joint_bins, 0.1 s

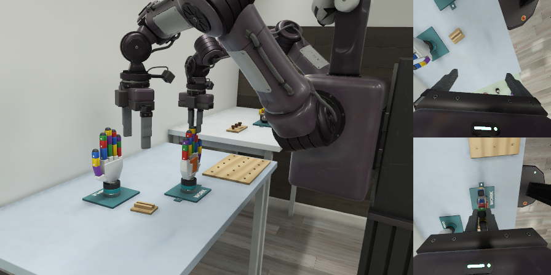R joints 133 8 -122 84 -71 44 63, 513 -37 225, 0 0 -100, -99 -14 0, 17. L joints 160 43 -147 105 -81 43 -163, 444 311 270, 0 0 -100, -91 41 0, 110. Torso joints 626. Base. Camera -105 860 466, 52 -82 -24, -84 -54 5

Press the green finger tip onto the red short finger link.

127 128 128 128 128 128 128 1 128 128 128 128 128 128 128 255 128 128 128 128
